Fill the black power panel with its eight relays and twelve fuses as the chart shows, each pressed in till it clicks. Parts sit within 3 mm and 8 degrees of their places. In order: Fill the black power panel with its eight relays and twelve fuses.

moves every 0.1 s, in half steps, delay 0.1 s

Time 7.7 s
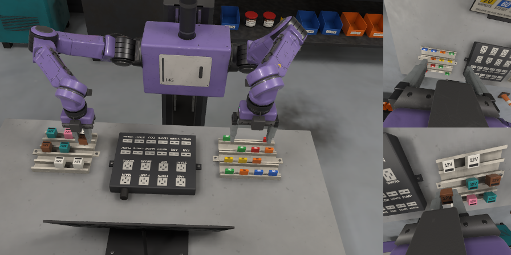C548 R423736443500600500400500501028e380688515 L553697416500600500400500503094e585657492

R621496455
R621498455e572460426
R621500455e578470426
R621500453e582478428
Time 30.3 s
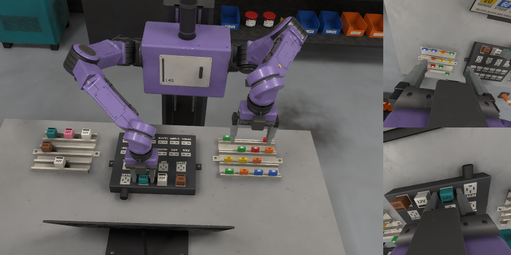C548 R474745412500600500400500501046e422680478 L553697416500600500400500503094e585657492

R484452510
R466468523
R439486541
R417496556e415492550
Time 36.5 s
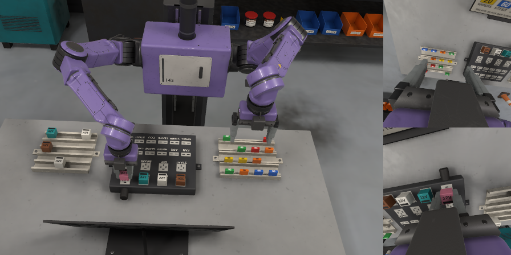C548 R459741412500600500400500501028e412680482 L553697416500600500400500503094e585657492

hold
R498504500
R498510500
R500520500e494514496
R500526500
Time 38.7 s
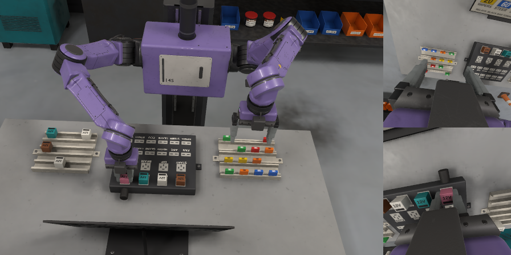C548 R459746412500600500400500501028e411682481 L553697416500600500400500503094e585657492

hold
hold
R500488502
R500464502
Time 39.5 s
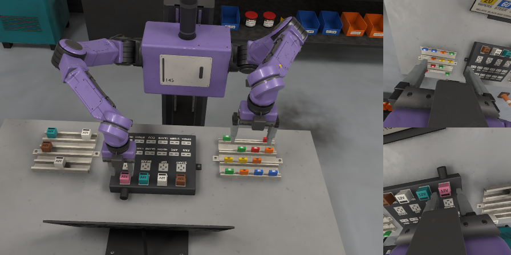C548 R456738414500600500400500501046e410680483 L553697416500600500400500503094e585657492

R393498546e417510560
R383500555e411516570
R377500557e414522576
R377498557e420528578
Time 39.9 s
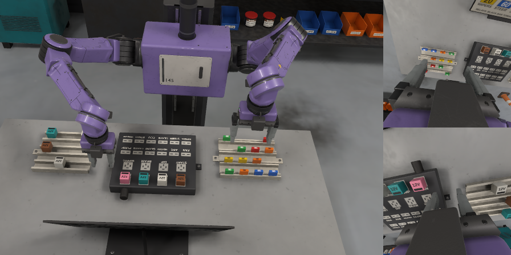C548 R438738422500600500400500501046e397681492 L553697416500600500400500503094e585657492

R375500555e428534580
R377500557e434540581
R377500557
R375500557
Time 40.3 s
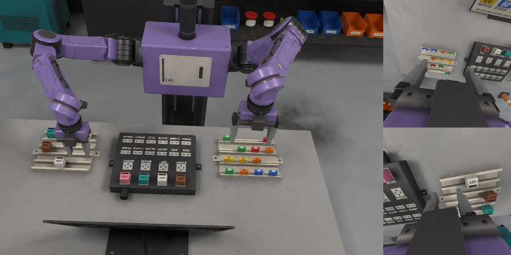C548 R417738431501600499400501501046e384687506 L553697416500600500400500503094e585657492

R377502555
R379506555
R391512548
R409520542
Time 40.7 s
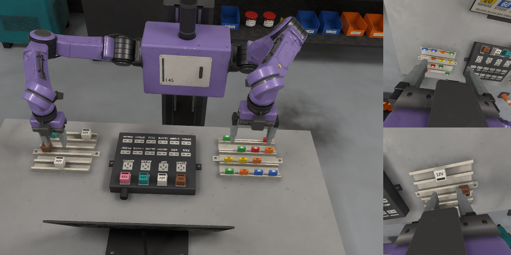C548 R396738441501600499400501501046e375695520 L553697416500600500400500503094e585657492

R435528529
R464532517
R486528506
hold
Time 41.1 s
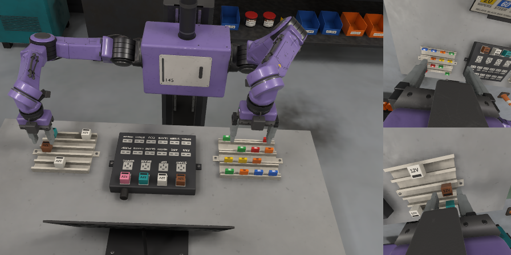C548 R386743446500600500400500501046e372703527 L553697416500600500400500503094e585657492

R500508500
hold
hold
hold
R500514500
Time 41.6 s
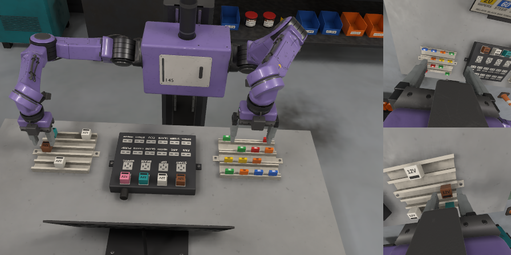C548 R385745446500600500400500501046e372704527 L553697416500600500400500503094e585657492

R502526500
R502534500
R500530500
R500520500
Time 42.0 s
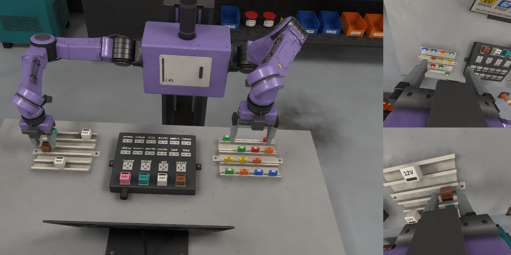C548 R386749446500600500400500501046e372705528 L553697416500600500400500503094e585657492

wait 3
R500498500500500500460
R500498500500500500460
R500498500500500500460
hold
hold
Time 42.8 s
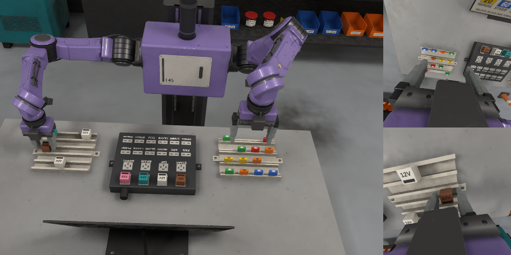C548 R385750446500600500400500501046e372705528 L553697416500600500400500503094e585657492

hold
R500500500500500500472
hold
R502496500
R502478500
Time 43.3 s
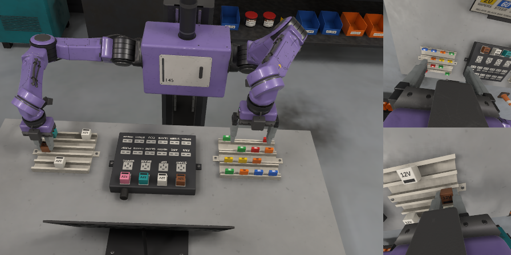C548 R385750446500600500400500501028e372705528 L553697416500600500400500503094e585657492

R502454500
R506432500
R516424498
R546434493
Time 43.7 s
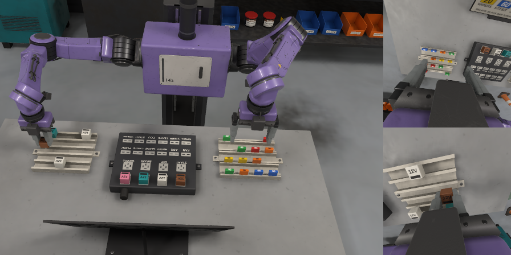C548 R386742446500600500400500501028e372704527 L553697416500600500400500503094e585657492

R576448488e513462470
R608470484
R624486481
R632496479
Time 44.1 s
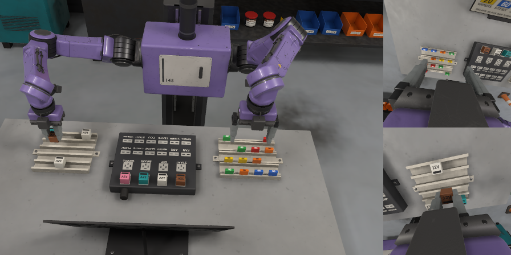C548 R399734443500600500400500501028e374697523 L553697416500600500400500503094e585657492

R632500479
R632500479e537454443
R634500479e543456439
R634500479e551458437
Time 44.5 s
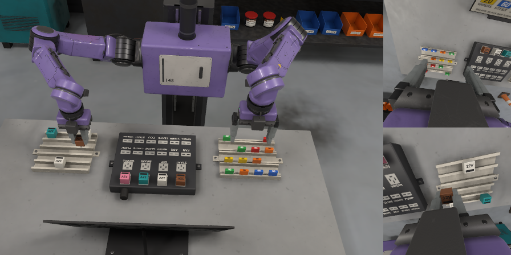C548 R422734440499600501400499501028e380687513 L553697416500600500400500503094e585657492

R634502479e559458435
R634500479e567460435
R634500479e573462434
R634500479e579466436
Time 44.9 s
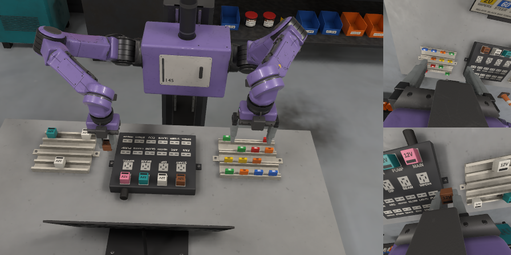C548 R445734436499600501400499501028e390680502 L553697416500600500400500503094e585657492

R632500479e585470438
R632500479e591476440
R634500479e595482444
R634500479e601488448
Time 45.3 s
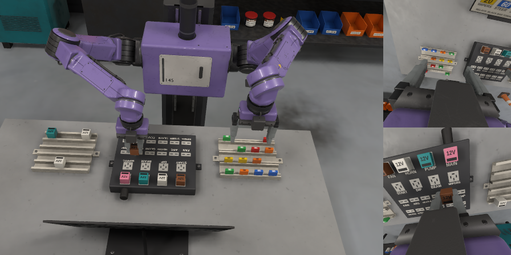C548 R468734432499600501400499501028e405674490 L553697416500600500400500503094e585657492

R634500477e605492452
R630502479e605498458
R622506479e603504464
R602516484e587512470
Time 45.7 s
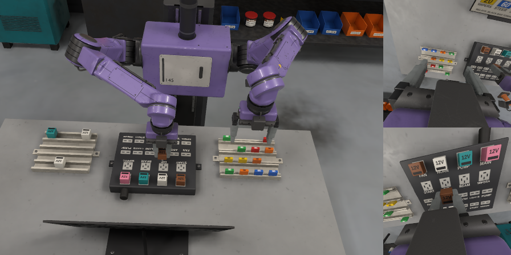C548 R491734429499600501400499501028e423672481 L553697416500600500400500503094e585657492

R580526484e568518477
R548534491
R522534494
hold
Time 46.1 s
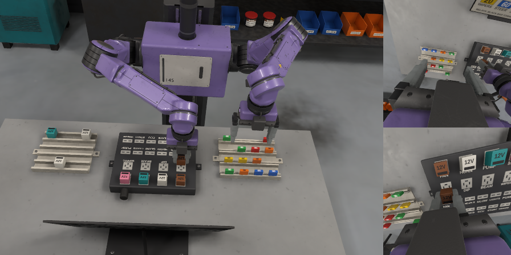C548 R504739427500600501400500501028e437675477 L553697416500600500400500503094e585657492

R498510498
hold
hold
hold
hold
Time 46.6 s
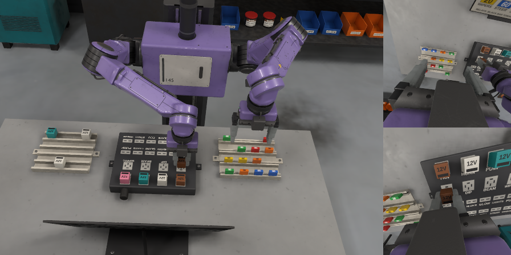C548 R504741426500600500400500501028e437676476 L553697416500600500400500503094e585657492

hold
hold
R500502500
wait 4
R500504500
R500510500
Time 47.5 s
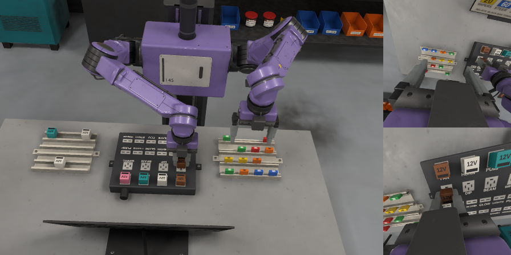C548 R504741426500600500400500501028e437676476 L553697416500600500400500503094e585657492

R500520500
R500526500
R500528500
R500530500
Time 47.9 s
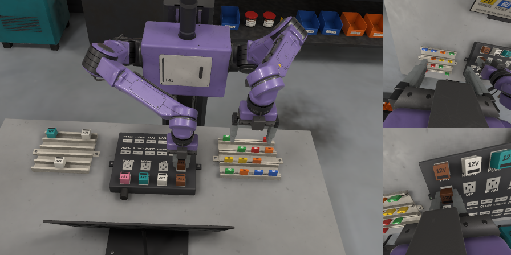C548 R504744426500600500400500501028e437677476 L553697416500600500400500503094e585657492

R500528500
R500522500
R500510500
R500502500e496506498
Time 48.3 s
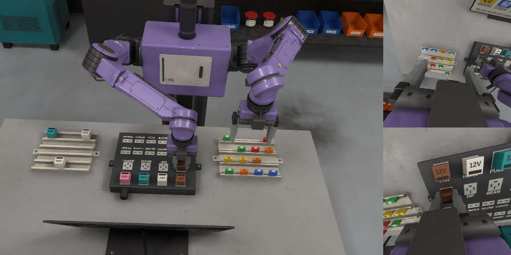C548 R504745426500600500400500501028e437677475 L553697416500600500400500503094e585657492

R500500500
hold
hold
hold
R500500500500500500518
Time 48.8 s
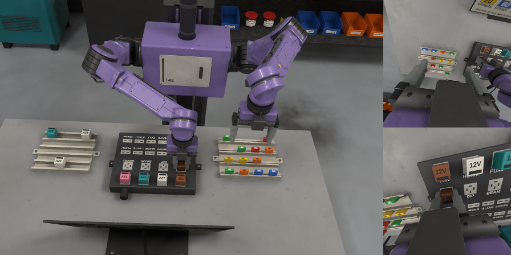C548 R504745426500600500400500501028e437678475 L553697416500600500400500503094e585657492

hold
hold
hold
R500486500
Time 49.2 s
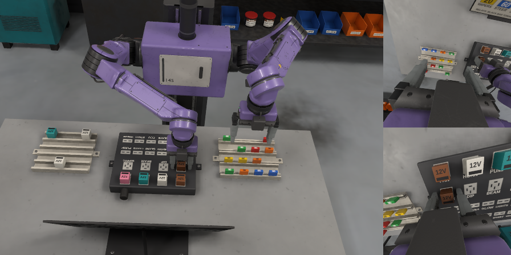C548 R504745426500600500400500501046e437678475 L553697416500600500400500503094e585657492

R500462500
R490452504
R470460513
R442480523e440484519
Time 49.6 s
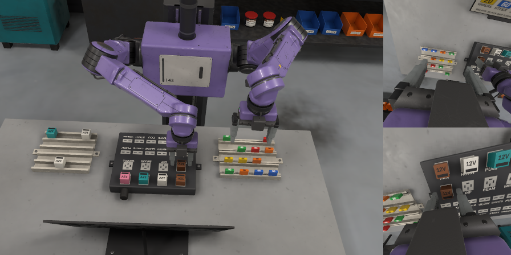C548 R503740427500600500400500501046e437676476 L553697416500600500400500503094e585657492

R413492534e411488528
R391498542e391492538
R377500549500500500500e381494551
R373500553e381500561
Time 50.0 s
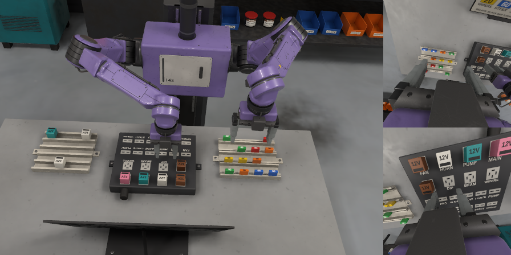C548 R488738432500600500400500501046e424673481 L553697416500600500400500503094e585657492

R373500555e385508566
R371500553e390516572
R371500553e394526578
R371500553e400534584
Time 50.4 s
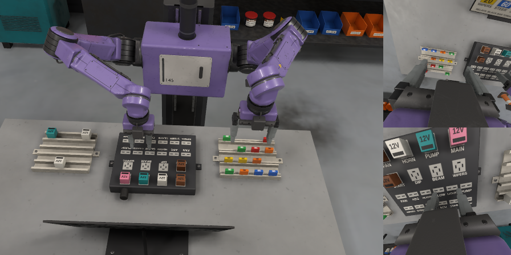C548 R466738442501600499400501501046e403674492 L553697416500600500400500503094e585657492

R371500553e406544588
R371500553e412556592
R371500553
R373502553
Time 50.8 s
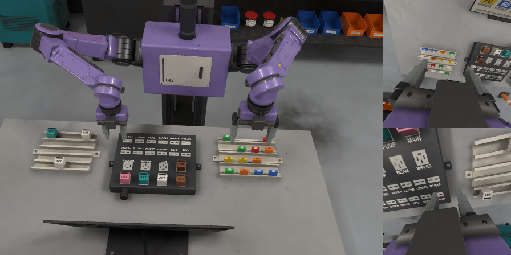C548 R444738451501600499400501501046e386681508 L553697416500600500400500503094e585657492

R377504551
R389512546
R405520538
R433528527
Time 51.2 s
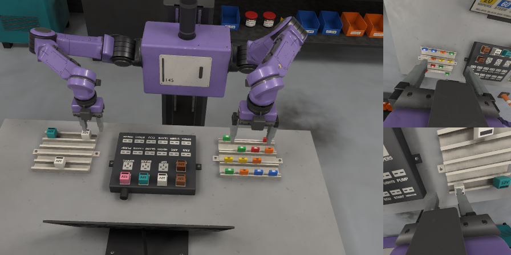C548 R424739459501600499400501501046e374696525 L553697416500600500400500503094e585657492

R462534515
R486530504
R496518500
hold
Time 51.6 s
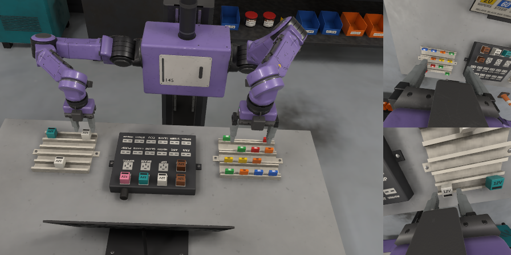C548 R417744462500600500400500501046e372706531 L553697416500600500400500503094e585657492

hold
hold
R500514500
R500528500
R500534500
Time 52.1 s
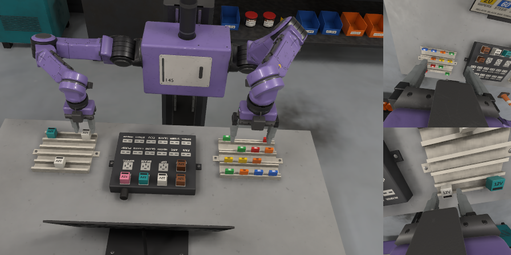C548 R417746462500600500400500501046e372706531 L553697416500600500400500503094e585657492

R500530500
R500518500
hold
R500502500
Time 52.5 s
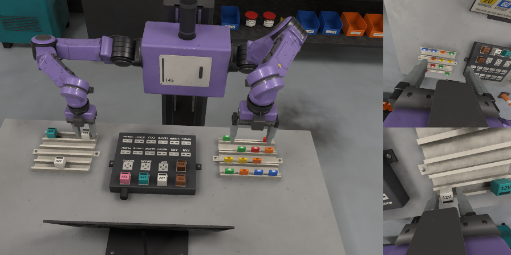C548 R417751462500600500400500501046e371708531 L553697416500600500400500503094e585657492

hold
hold
R500500500500500500460
R500500500500500500460
R500500500500500500472
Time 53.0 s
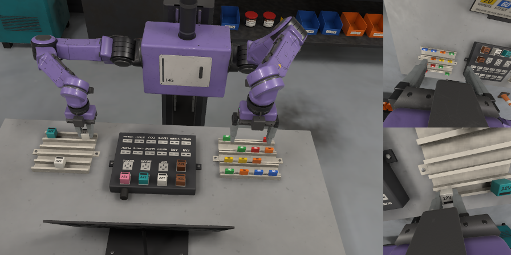C548 R417751462500600500400500501028e371708531 L553697416500600500400500503094e585657492

hold
R500486500
R500464500
R504440500
R508428498
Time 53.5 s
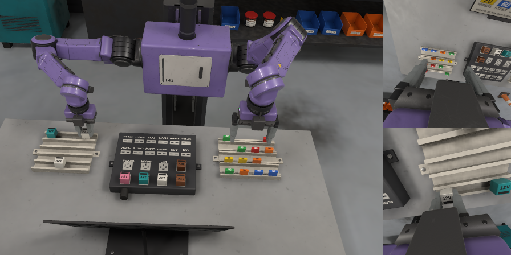C548 R417749462500600500400500501028e371708531 L553697416500600500400500503094e585657492

R526428487
R551440475
R581458460e533410437
R601478452
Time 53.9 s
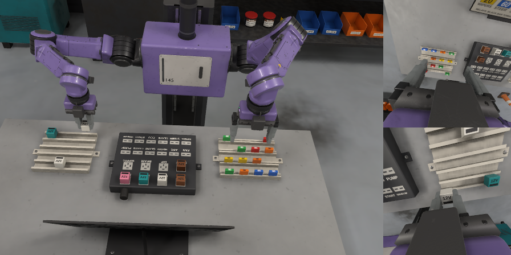C548 R420737460500600500400500501028e373698527 L553697416500600500400500503094e585657492

R611492448
R615500446
R615502446e570440414
R615500446e576452414
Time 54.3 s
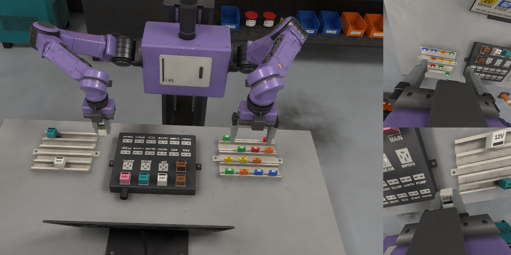C548 R438734451499600501400499501028e382683513 L553697416500600500400500503094e585657492

R615500444e580462416
R615500444e586468420
R615502446e592476424
R615502446e595482430
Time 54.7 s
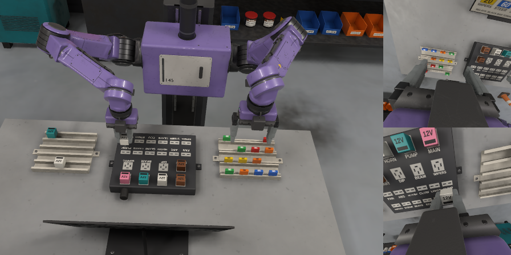C548 R458734442499600501400499501028e397674498 L553697416500600500400500503094e585657492

R611502446e597490434
R609504448e597498440
R597512454
R579524462
